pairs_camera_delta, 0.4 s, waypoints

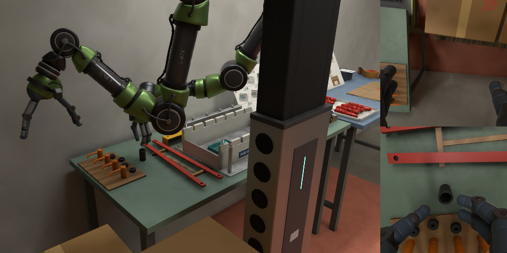R -213 58 1495, 1 92 38, 65 29 -71, 38, tips 0 -28 145, 12 27 146, -12 27 147. L -390 1 971, 0 92 39, -76 25 -60, 126, tips 0 75 145, 12 -74 147, -12 -74 147. Base. Camera 719, 0 -92 -39

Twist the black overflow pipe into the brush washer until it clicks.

R: position x=+1 y=+47 z=+18 rotation rx=+0.0 ry=-0.1 rz=+0.0 grip=+1 thumb thumb_x=+0 thumb_y=+0 thumb_z=+0 index index_x=+0 index_y=+0 index_z=+0 middle middle_x=+0 middle_y=+0 middle_z=+0 | L: position x=+0 y=+0 z=+0 rotation rx=-0.1 ry=+0.0 rz=+0.0 | base forward=+0 left=+0 turn_left=+0.0
